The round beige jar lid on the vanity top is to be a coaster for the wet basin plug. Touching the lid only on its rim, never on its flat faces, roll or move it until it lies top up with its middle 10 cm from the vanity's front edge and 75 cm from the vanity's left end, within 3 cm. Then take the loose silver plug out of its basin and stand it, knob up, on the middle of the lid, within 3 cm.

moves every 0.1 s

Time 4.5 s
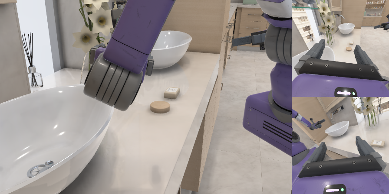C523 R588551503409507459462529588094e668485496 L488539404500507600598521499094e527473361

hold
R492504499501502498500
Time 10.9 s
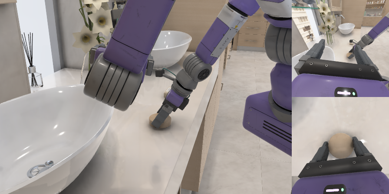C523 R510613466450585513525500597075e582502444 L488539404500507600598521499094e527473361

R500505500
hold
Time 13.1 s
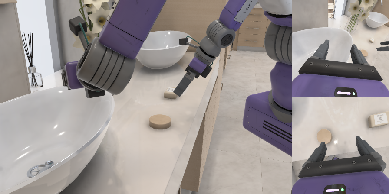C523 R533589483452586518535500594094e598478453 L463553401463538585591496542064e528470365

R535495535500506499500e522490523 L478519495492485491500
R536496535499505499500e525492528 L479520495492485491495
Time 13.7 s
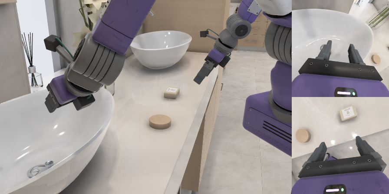C523 R554587506457587523546500589094e613474469 L451567397449562560571489570049e526471369

R522499522500503499500 L488525496491486491500
R517500516 L489525496491486491500
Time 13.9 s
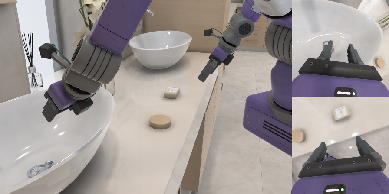C523 R559587510457587523548500588094e617473472 L448572396448569551562489578049e524472370

R508499509500501500500 L491526495491485491500
L492527495491485491500
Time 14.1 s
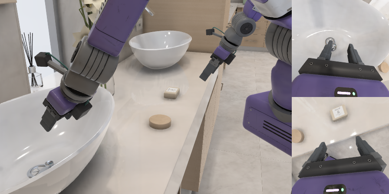C523 R560587512457587524548500588094e619473474 L447578395448576540552490585049e522473372

R500500500 L494527495491486491500
L496527496492486491497
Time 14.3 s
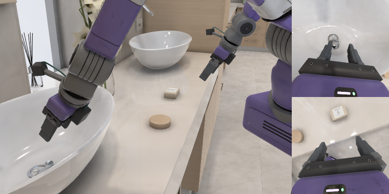C523 R560587512458587524548500588094e619473474 L445584394450581530542492590049e519476374

L498526497492486491497
L499525497492487491500
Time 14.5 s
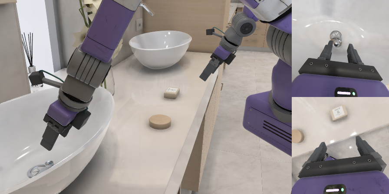C523 R560587512457587524548500588094e619473474 L445590393454586520532495595046e517478377

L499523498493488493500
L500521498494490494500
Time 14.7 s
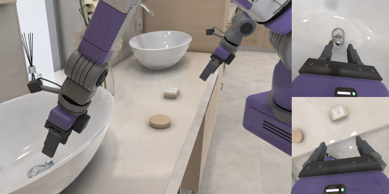C523 R560587512458587524548500588094e619473474 L445595393457589512524498597046e514481385

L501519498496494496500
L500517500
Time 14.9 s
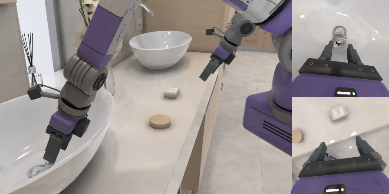C523 R560587512458587524548500588094e619473474 L445599393459591509521500598046e512483391

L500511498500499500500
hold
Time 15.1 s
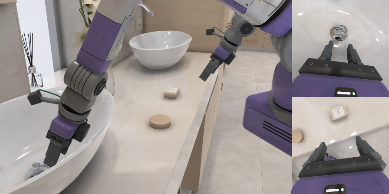C523 R560587512458587524548500588094e619473474 L445601392459591509520500598046e510485389

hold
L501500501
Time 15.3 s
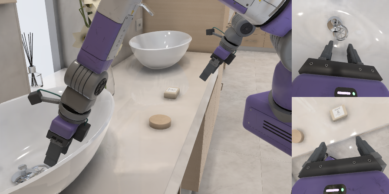C523 R560587512458587524548500588094e619473474 L445601393458591509520500598046e511485389

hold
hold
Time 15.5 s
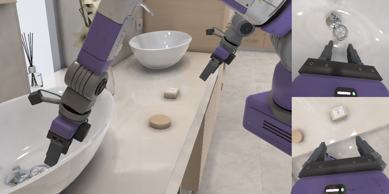C523 R560587512458587524548500588094e619473474 L445601392458591509520500598046e511485388

hold
hold
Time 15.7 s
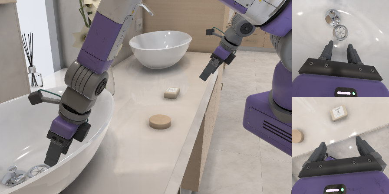C523 R560587512458587524548500588094e619473474 L445601393458591509520500598046e511485388

L486500497500496502500
L473500493500491504500
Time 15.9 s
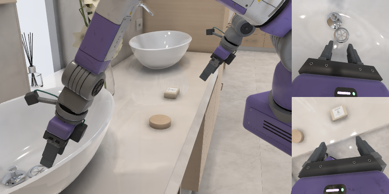C523 R560587512457587524548500588094e619473474 L441601391456590507516500599046e510486389

L468500493500489504500
L468500493501489504500
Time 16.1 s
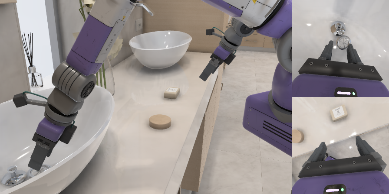C523 R560587512458587524548500588094e619473474 L434601390453588503508500600046e508490394

L472499494501491504500
L479499494500493503500
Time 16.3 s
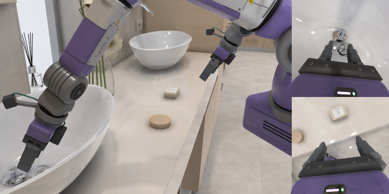C523 R560587512458587524548500588094e619473474 L429601388451587501501500600046e507493398

L488499497500496502500
hold
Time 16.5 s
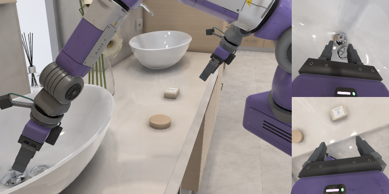C523 R560587512458587524548500588094e619473474 L427601388450587500499500600046e506495400

hold
hold
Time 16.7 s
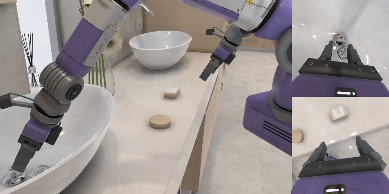C523 R560587512458587524548500588094e619473474 L427601387450587500499500600046e506495400

L491503500499500501497
L483506500499500501495
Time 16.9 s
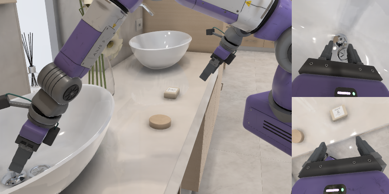C523 R560587512457587524548500588094e619473474 L424602387449586499499501600046e505497400

L484511501500500500500
L487514501
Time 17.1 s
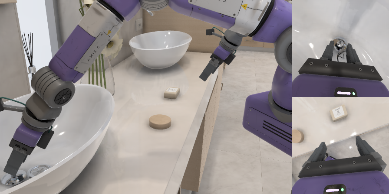C523 R560587512458587524548500588094e619473474 L421604388450586499499500600041e504502403

L491513499
L494509500
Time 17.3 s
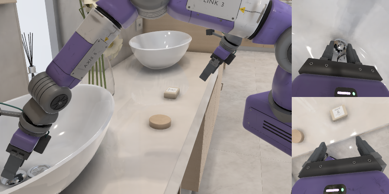C523 R560587512458587524548500588094e619473474 L419607387450586499499500600041e503506403

L497505500
hold
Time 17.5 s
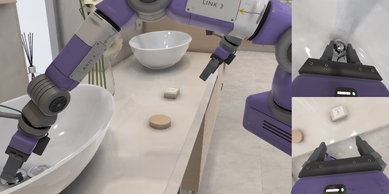C523 R560587512458587524548500588094e619473474 L418608387449586499499500600041e502507403

hold
L500500500500500500469
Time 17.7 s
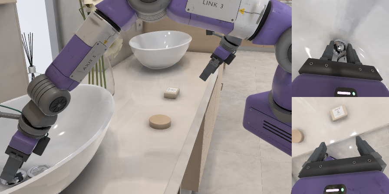C523 R560587512458587524548500588094e619473474 L418608387449586499499500600041e502507403

hold
hold
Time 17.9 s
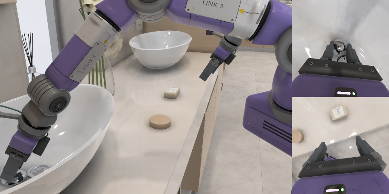C523 R560587512458587524548500588094e619473474 L418608387449586499499500600032e502507403

hold
hold
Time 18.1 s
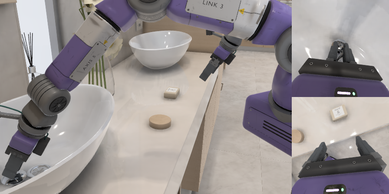C523 R560587512458587524548500588094e619473474 L418608387449586499499500600021e502507403

hold
hold
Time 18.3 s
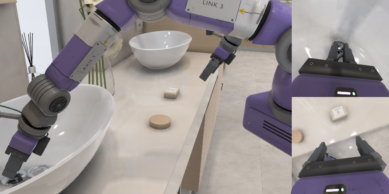C523 R560587512458587524548500588094e619473474 L418608387449586499499500600020e502507403

hold
L504492500
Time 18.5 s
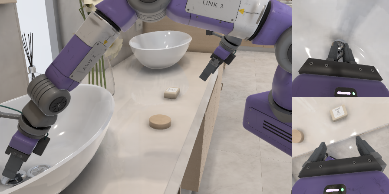C523 R560587512458587524548500588094e619473474 L419608387450586499499500600020e502507403

L509484500
L516480500
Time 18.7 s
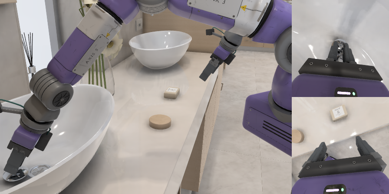C523 R560587512458587524548500588094e619473474 L421603387449586499499500600020e503503403

L523481500
L524484499
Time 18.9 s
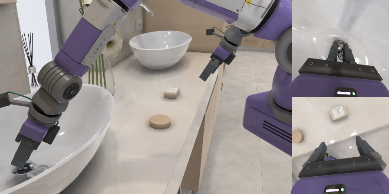C523 R560587512458587524548500588094e619473474 L426599387449586499499500600020e506496400

L521489499
L513495500
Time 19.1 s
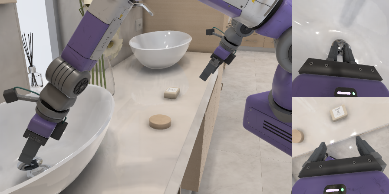C523 R560587512458587524548500588094e619473474 L431597387449586499499500600020e508490397

L505498500
hold
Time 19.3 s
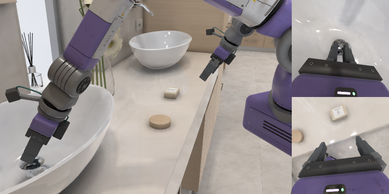C523 R560587512458587524548500588094e619473474 L431597388449586499499500600020e508489396

hold
L510488503
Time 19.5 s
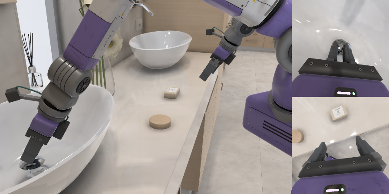C523 R560587512458587524548500588094e619473474 L432597388450586499499500600020e509489396

L520475507
L528466510500503500500
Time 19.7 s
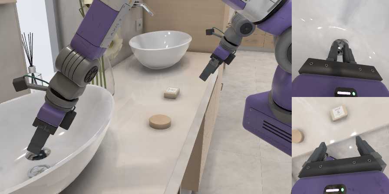C523 R560587512458587524548500588094e619473474 L437590390449586500499500600020e512483395

L533464513500507500500
L536465517500511500500
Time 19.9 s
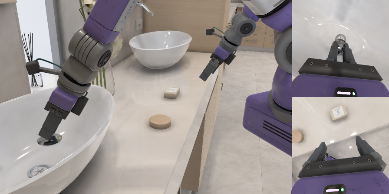C523 R560587512458587524548500588094e619473474 L444582393449586503506500600020e519474393

L537467521500513499500
L539471525500513499500
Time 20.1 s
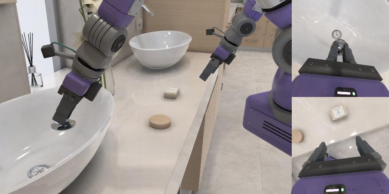C523 R560587512458587524548500588094e619473474 L452574398450586508516500599020e526467391

L539475528500513500500
L535482528500512500500
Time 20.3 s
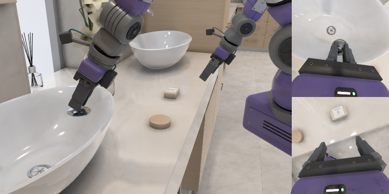C523 R560587512458587524548500588094e619473474 L460569404450586512525501597020e534461390

L532487527500511499500
L531490530500511499500
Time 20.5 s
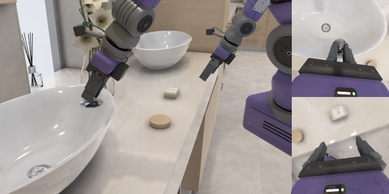C523 R560587512458587524548500588094e619473474 L467567411452586517533500594020e539458390

L533493534500511499500
L534496536500511500500
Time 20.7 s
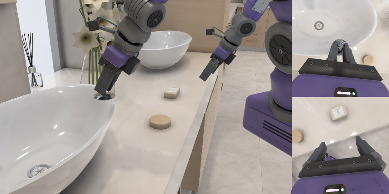C523 R560587512458587524548500588094e619473474 L474565418454586520540500591020e543455390

L534499540500513500500
L534503542500513500500e506498506
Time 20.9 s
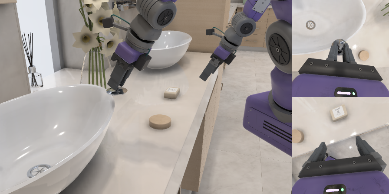C523 R560587512458587524548500588094e619473474 L481565427456586525549500587020e545454390

L534506543500513500500e502500510
L534508543500513500500e497502511
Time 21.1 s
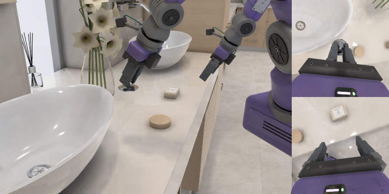C523 R560587512458587524548500588094e619473474 L489567437458586529558501582020e546454393

L534511542500513499500
L533514542500513499500
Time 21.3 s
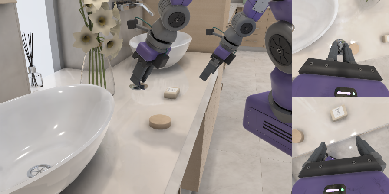C523 R560587512458587524548500588094e619473474 L496570446462587532565500576020e544455396

L532518541500514500500
L530523538501514500500
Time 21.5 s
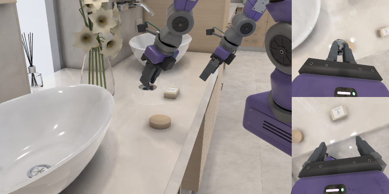C523 R560587512458587524548500588094e619473474 L502574455465587536573501568020e542457401

L527530532501513500500
L521536525501512500500
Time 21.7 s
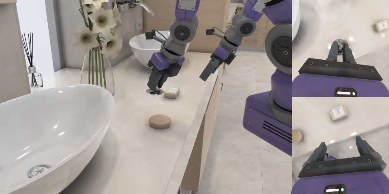C523 R560587512458587524548500588094e619473474 L508582462469586539579501561020e537461408

L514540516500510500500
L508540508500508499500
